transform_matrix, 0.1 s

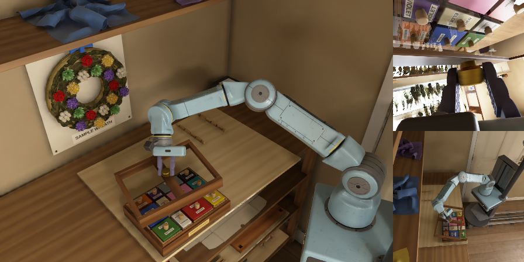R 674 180 178, -23 60 -76, -96 -26 9, 29. Camera 243 956 1015, 29 -74 -60, -93 -37 0
matrix: 0.142 -0.962 -0.234 0.674 -0.753 -0.258 0.605 0.180 -0.642 0.090 -0.761 0.178; gripper: 0.029

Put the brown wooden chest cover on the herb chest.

matrix: 0.232 -0.919 -0.319 0.651 -0.677 -0.388 0.626 0.189 -0.699 0.070 -0.712 0.166; gripper: 0.000
